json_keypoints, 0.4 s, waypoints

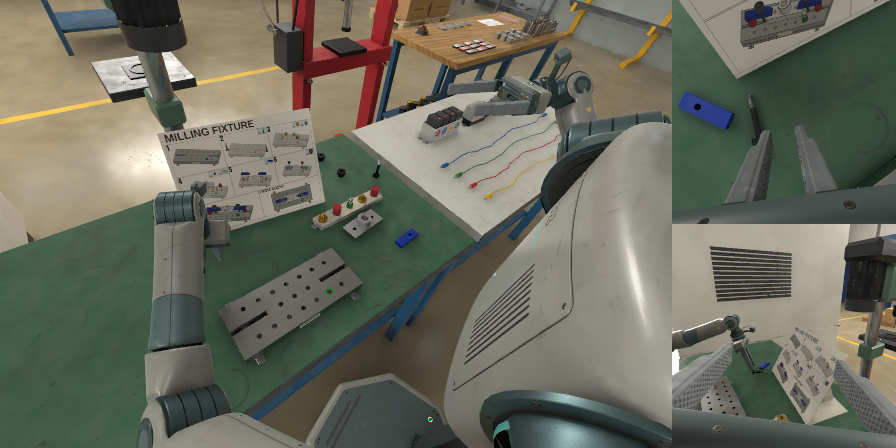R 316 -514 1285, 77 63 -12, 61 -78 -15, 128. L 675 5 933, 20 -23 -95, -74 -67 0, 29. Camera 220 255 1603, 29 -60 -75, -84 -54 10
{"right": {"points": [223.5, -589.6, 1299.0, 270.5, -456.7, 1295.9, 361.2, -571.6, 1274.3]}, "left": {"points": [650.6, 31.6, 1047.3, 656.9, -12.0, 933.0, 693.2, 21.0, 933.0]}}

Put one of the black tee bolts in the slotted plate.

{"right": {"points": [223.8, -589.6, 1298.9, 270.7, -456.7, 1295.7, 361.5, -571.6, 1274.3]}, "left": {"points": [724.2, 13.7, 1044.7, 707.1, -6.9, 924.7, 742.5, 33.3, 924.7]}}
